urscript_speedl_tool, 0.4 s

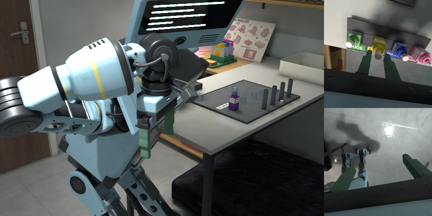R -9 398 733, 0 100 0, -43 0 -90, 110. L 119 582 1954, 0 100 0, -74 0 -67, 29. Base. Camera 736, 0 40 92, 100 0 0

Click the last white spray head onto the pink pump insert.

speedl(in_tool([0.000, 0.000, 0.000, 0.00, 0.00, 0.00]), a=5) # right
rq_move(0) # right
speedl(in_tool([0.161, -0.073, -0.060, 0.07, 0.34, -0.73]), a=5) # left
rq_move(189) # left
set_base([0.000, 0.000, 0.000])
